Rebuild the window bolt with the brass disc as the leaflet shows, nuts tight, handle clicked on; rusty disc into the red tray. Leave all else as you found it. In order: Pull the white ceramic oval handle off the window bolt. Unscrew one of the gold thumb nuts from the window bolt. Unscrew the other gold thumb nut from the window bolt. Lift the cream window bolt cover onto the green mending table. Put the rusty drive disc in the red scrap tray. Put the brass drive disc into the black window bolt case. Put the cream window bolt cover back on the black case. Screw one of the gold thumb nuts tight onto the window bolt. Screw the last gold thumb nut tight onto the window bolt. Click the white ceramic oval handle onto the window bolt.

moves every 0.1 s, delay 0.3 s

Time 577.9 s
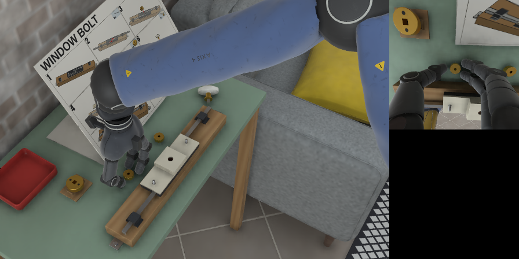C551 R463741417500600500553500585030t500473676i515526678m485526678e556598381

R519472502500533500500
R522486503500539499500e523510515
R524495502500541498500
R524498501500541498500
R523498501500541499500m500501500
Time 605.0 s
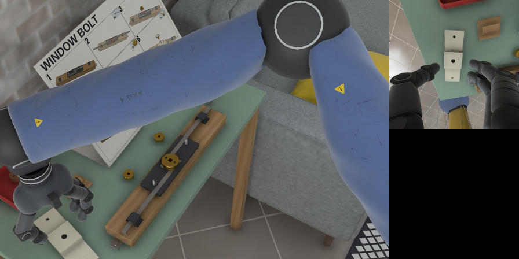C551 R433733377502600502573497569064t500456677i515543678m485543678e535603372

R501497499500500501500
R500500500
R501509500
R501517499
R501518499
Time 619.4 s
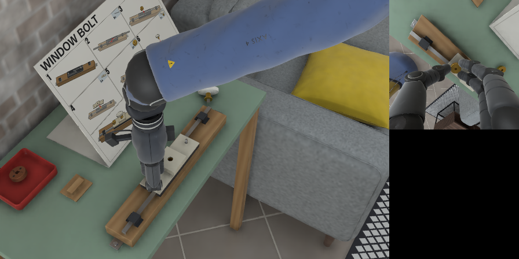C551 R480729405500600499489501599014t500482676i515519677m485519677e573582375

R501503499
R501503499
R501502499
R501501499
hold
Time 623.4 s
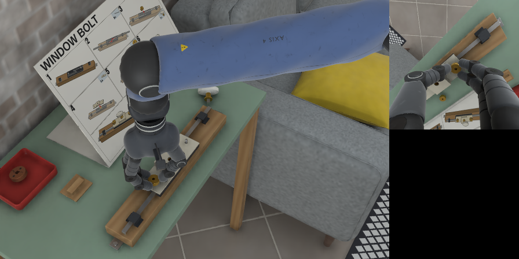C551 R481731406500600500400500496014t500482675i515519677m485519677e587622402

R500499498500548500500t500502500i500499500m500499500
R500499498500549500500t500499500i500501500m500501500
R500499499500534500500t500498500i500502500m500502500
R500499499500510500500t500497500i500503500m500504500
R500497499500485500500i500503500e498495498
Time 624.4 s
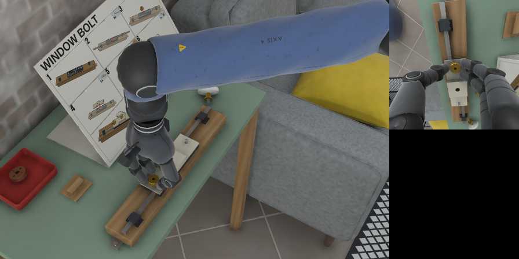C551 R480730405500600500415500552022t500478676i515523678m485523678e587622402

R500497499501451500500m500501500e496494497
R500498499500450500500
R501498500500450500500m500501500
R501498500501450500500
R500498499501450500500
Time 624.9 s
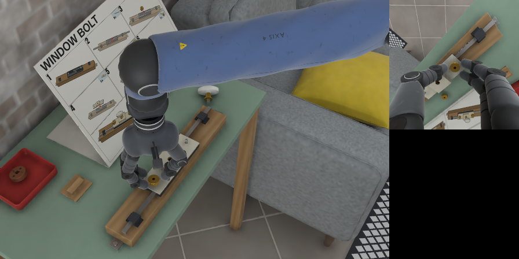C551 R480729406500600500406500465026t500475676i515524678m485524678e587618400

R500498499500450500500e496494497
R500498500500451501500
R500499500500450501500t500499500
R500498499501450500500
R500498498501450500500
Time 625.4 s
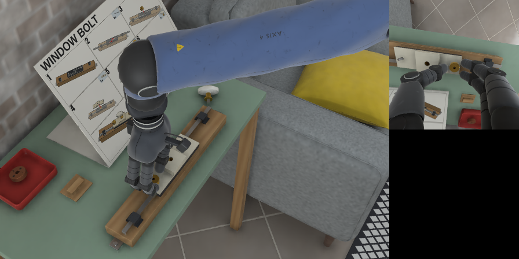C551 R480729406500600499471499404027t500475676i515524678m485525678e586612397

R500498498500450500500
R500498499500450500500
R500497499501450501500
R500498498500450501500e494490493
R500498498500450500500
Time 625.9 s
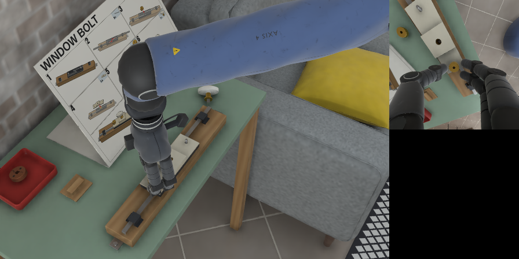C551 R480729406501600499559499419028t500474676i515524678m485525678e582603392

R500499499500449500500
R500498498501448501500
R501498498500448501500
R501497498500448501500e491487489
R501498498500448500500
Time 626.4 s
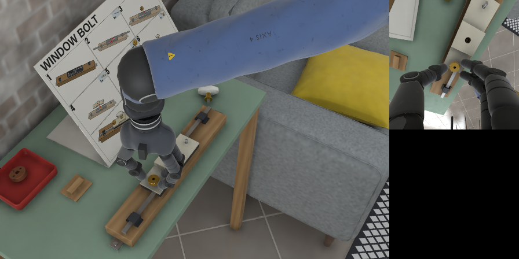C551 R479730406501600500600499500028t500474676i515524678m485525678e579595387

R502499498501448500500
R501500498501448501500
R501502498500448501500t500503500i500496500m500496500e489490489
R502503499500447500500t500504500i500495500
R502504499500448500500i500495500m500495500
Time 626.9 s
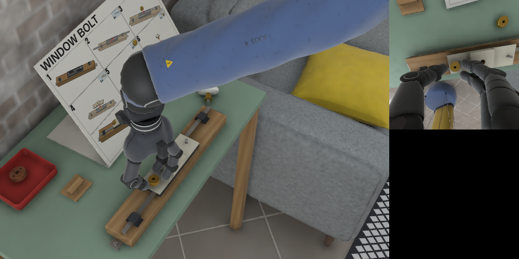C551 R479730405500600501557499582028t500474676i515524678m485525678e574585378

R501502499500464500500t500504500i500495500m500495500
R501500499500485501500t500504500i500496500m500495500
Rt500504501i500500499m500501500
Rt500502499i500497499m500498499
Rt500505498i500493498m500494498
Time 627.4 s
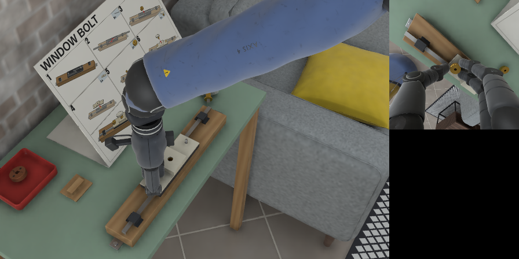C551 R480732405500600500489500599017t500479676i515519678m485519678e568580372

Rt500509496i500490497m500490497
R501498499500501500500t500510496
R500498499500517500500t500510496i500490497m500491497
R500498499500538500500
R500498499500550500500i500491497
R500498499500553500500e510523521
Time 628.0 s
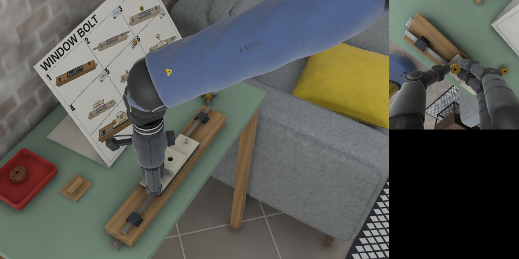C551 R480732405500600500498500600014t500481676i515517678m485518678e569581373

R500498499500553499500
R501498499500553500500
R501498499500553500500
R501498500499553500500
R501498500499553500500
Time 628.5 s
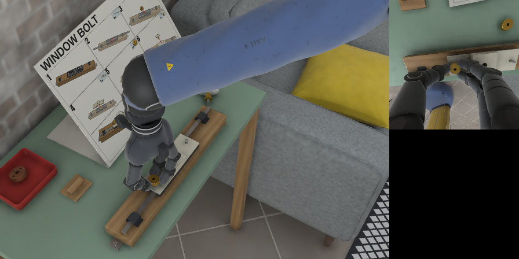C551 R479732406500600500580499559014t500480676i515517678m485517678e575590383

R501497499500552500500
R501498499500551499500
R501498499500551499500e503521513
R502497499500551500500
R502498499500551500500
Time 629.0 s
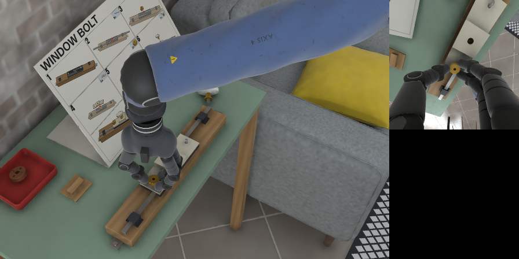C551 R479732406500600500595500468014t500480676i515517678m485516677e580600390

R502498499500550500500
R502497499500551500500
R502498499499551500500
R502498499499551500500
R502497499500550499500
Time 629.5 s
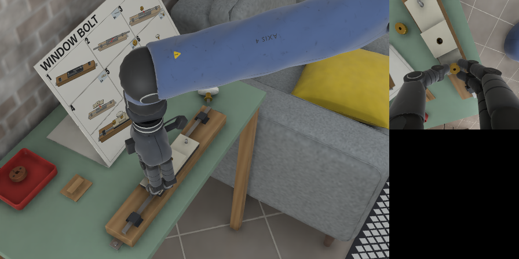C551 R480732406500600500530500405014t500479676i515516678m485516677e584608395

R502498498500549499500e500516507
R502497498500549500500
R502498498499549500500t500512496i500493498m500493498
R502498498499548500500
R502497498500548500500
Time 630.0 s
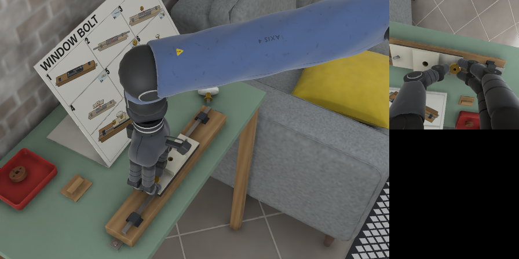C551 R480732406500600500442500418014t500480676i515516678m485517678e586616399

R501498497500549500500
R501498497500549500500e498513505
R501498498499549500500
R500498498499548500500
R500498498500548500500t500508497i500493497m500493497
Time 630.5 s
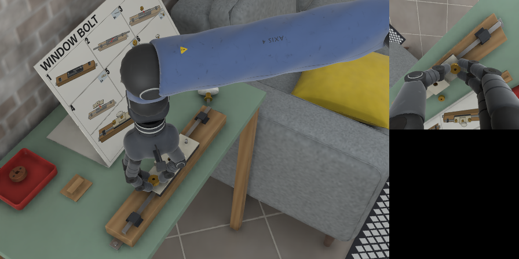C551 R480732406499600500400499494014t500481676i515517679m485518678e587621401

R500498498500549499500t500503499i500498499m500498499
R500498498500548500500t500499500i500501500m500501500
R500498499500536500500t500498500i500502500m500502500
R501497499500513500500t500497500i500503500m500503500
R501496499500488500500t500496500i500504500m500504500
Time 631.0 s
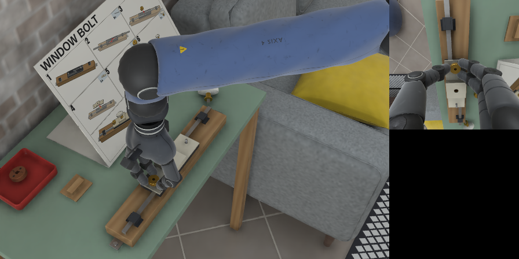C551 R480732405500600501433500574016t500480677i515518679m485518678e587624402

R501494499500467500500t500495500i500506500m500505500
R501493499500456500500t500497500i500504500
R501493499500452500500t500499500
R501495499500452500500
R501496500500452500500i500500499
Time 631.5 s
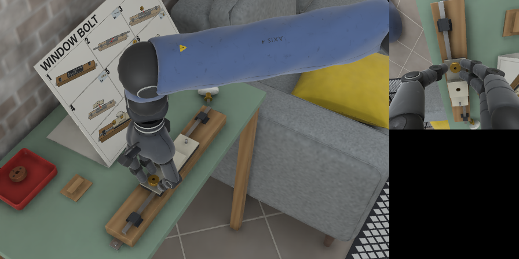C551 R480730405500600500416500554028t500474677i515525679m485524678e587622402

R501497500501451501500
R501498500501450501500
R500498499500450500500
R500498500500450500500e494493496
R500498500501450500500
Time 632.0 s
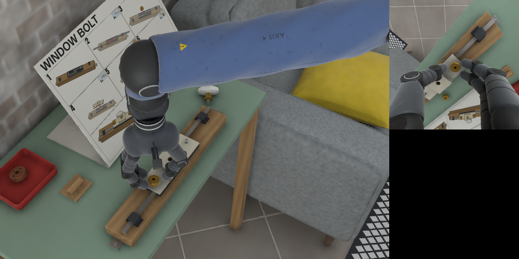C551 R480730406499600500406499467028t500474677i515525678m485525678e587616399

R500498500501450500500
R500497499500450500500
R500498499500450500500
R500498499501451501500
R500498499500451501500e495491494
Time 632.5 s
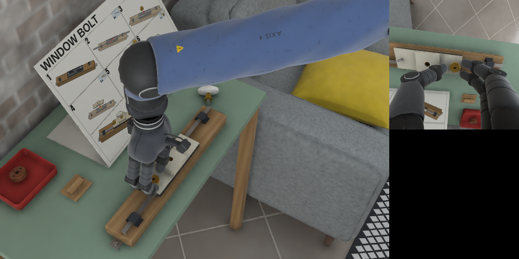C551 R480729406500600499470499405028t500474677i515525678m485525678e585609396

R500498499500450500500
R500498499501450500500
R500498498501449500500
R500498498500448501500e492489492
R500498498500447501500
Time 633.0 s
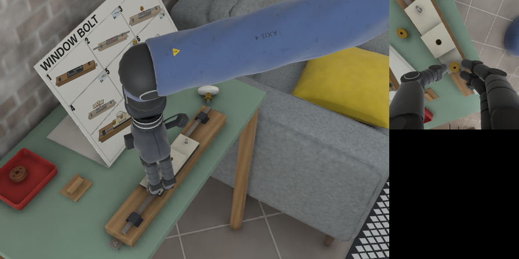C551 R480730406501600500558499418028t500474677i515525678m485525678e582601391

R501498498500448501500
R501498498501448500500
R501498498501448500500
R500498498500448500500
R501498498500448501500
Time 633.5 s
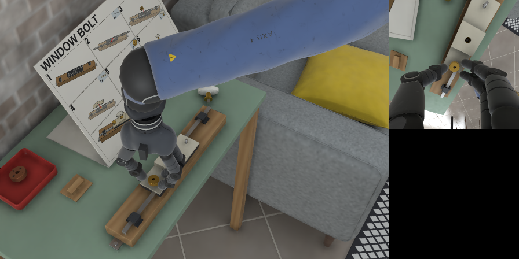C551 R479730406501600500600499501028t500474677i515525678m485525678e577592384

R501499498500448501500
R502500498500447500500e487489488
R501502498500447500500t500505500i500496500m500495500
R501504499500446500500
R501504499500448501500t500505500i500496500m500495500
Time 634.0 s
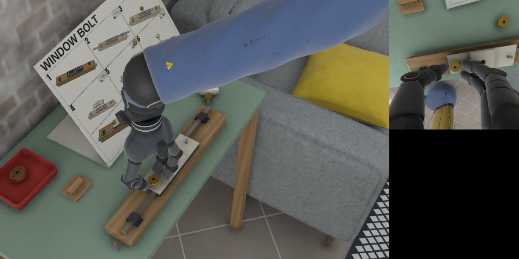C551 R480730405501600500556499583028t500474677i515525678m485525678e571583376

R502502499500466501500t500505500i500496500m500495500
R502499499i500496500
R501498499500498500500t500501500i500499500m500499500
Rt500505498i500498499m500496498
Rt500507497i500496498m500495498
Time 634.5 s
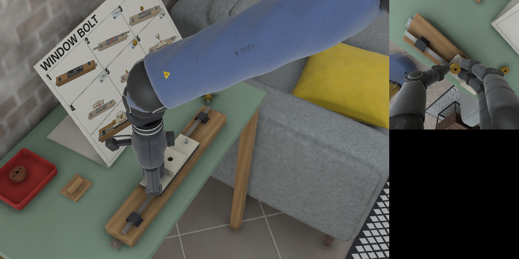C551 R480732405500600500489500599017t500480677i515520678m485519679e566578369

Rt500509497i500494498m500493498
Rm500493498
R500498499500515501500i500494498
R500498499500537500500t500508497
R500498500500550500500t500509496i500494498m500493497
R500498500500552500500t500510496i500493498m500492497
